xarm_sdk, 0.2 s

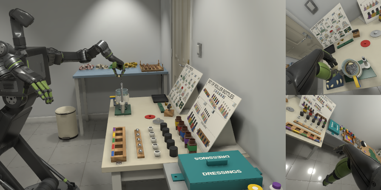R 364 -426 313, -1 0 -100, 100 0 -1, 96, tips 15 -12 123, 21 106 124, 4 106 125, -13 107 122, -28 104 102. L 480 347 250, -1 0 -100, -89 -45 1, 9, tips 15 -34 124, 24 -58 125, 6 -57 125, -10 -42 56, -22 -42 51. Base. Camera 965 -1310 597, -18 94 -28, 98 18 -3
right.set_servo_cartesian([364.2, -425.8, 312.6, -179.6, -0.2, 90.0])
right.set_gripper_position(850)
right.move_thumb(15.0, -12.0, 123.1)
right.move_index(21.1, 105.7, 124.2)
right.move_middle(4.0, 106.3, 125.3)
right.move_ring(-12.5, 106.7, 121.6)
right.move_little(-28.1, 104.4, 102.2)
left.set_servo_cartesian([480.3, 347.3, 250.3, 179.3, 0.3, -63.4])
left.set_gripper_position(77)
left.move_thumb(14.9, -33.9, 124.2)
left.move_index(24.0, -58.0, 125.3)
left.move_middle(6.2, -57.3, 125.0)
left.move_ring(-9.9, -42.2, 56.1)
left.move_little(-21.8, -41.7, 51.1)
base.move(0.0, 0.0, 0.0)

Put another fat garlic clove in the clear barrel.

right.set_servo_cartesian([364.5, -425.9, 312.4, -179.6, -0.2, 90.0])
right.move_thumb(14.9, -12.0, 123.1)
left.set_servo_cartesian([483.1, 317.1, 212.4, 179.2, -0.2, -68.9])
left.set_gripper_position(0)
left.move_thumb(15.9, -45.4, 121.1)
left.move_index(22.8, -52.2, 123.5)
left.move_middle(5.6, -51.6, 123.3)
left.move_ring(-10.0, -42.4, 56.1)
left.move_little(-21.4, -41.7, 51.1)
